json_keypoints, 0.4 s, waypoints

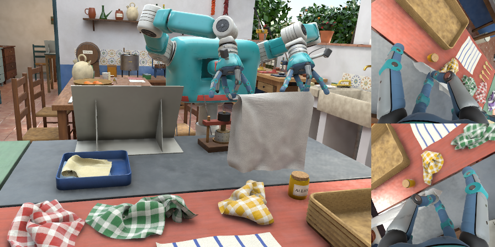R 639 -199 285, 43 -2 -90, -89 -18 -42, 0, tips 0 -2 120, 75 0 122, 0 6 125, -75 0 122. L 664 46 302, 57 -9 -82, 81 -8 58, 0, tips 0 3 122, 75 0 122, 0 -5 127, -81 0 120. Base. Camera 1489 -644 452, -91 32 -26, 32 95 4
{"right": {"points": [587.6, -196.6, 393.9, 647.7, -197.3, 289.6, 629.8, -200.9, 281.3], "thumb": [0.0, -2.2, 120.5], "index": [75.2, 0.0, 121.7], "middle": [0.0, 6.5, 125.2], "ring": [-75.4, 0.0, 121.6]}, "left": {"points": [595.6, 56.4, 400.0, 672.1, 45.1, 307.7, 655.9, 46.8, 296.2], "thumb": [0.0, 3.0, 122.1], "index": [74.9, 0.0, 122.1], "middle": [0.0, -4.8, 127.3], "ring": [-81.2, 0.0, 119.9]}, "base": [0.0, 0.0, 0.000]}

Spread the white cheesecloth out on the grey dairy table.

{"right": {"points": [610.2, -199.8, 380.9, 676.9, -199.1, 280.6, 660.1, -204.8, 271.4], "thumb": [0.0, 21.7, 99.7], "index": [75.9, 0.0, 121.7], "middle": [0.0, -35.3, 80.6], "ring": [-75.3, 0.0, 121.6]}, "left": {"points": [617.7, 56.7, 390.8, 700.9, 44.3, 304.6, 685.6, 45.9, 291.9], "thumb": [0.0, -25.1, 97.3], "index": [74.8, 0.0, 122.1], "middle": [0.0, 43.6, 80.0], "ring": [-85.1, 0.0, 117.1]}, "base": [0.3, 0.0, 0.000]}
